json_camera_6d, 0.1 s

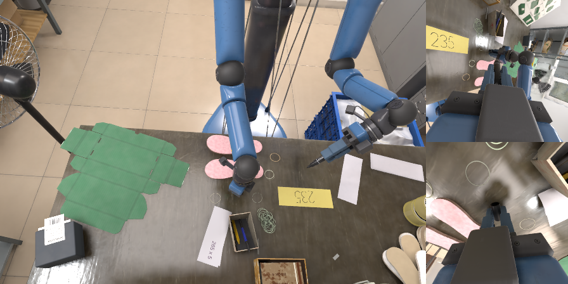R 94 182 991, -4 47 88, -54 73 -41, 18. L 355 43 800, -75 56 36, -62 -40 -67, 16. Base. Camera 973, 5 -47 -88
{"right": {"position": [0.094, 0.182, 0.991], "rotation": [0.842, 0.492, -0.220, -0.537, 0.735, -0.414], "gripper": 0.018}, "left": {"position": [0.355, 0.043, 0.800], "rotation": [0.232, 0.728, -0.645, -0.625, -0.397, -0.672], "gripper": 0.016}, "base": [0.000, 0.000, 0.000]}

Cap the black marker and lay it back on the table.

{"right": {"position": [0.096, 0.168, 0.964], "rotation": [0.842, 0.491, -0.221, -0.537, 0.734, -0.415], "gripper": 0.000}, "left": {"position": [0.355, 0.043, 0.800], "rotation": [0.232, 0.728, -0.645, -0.625, -0.397, -0.672], "gripper": 0.000}, "base": [0.000, 0.000, 0.000]}
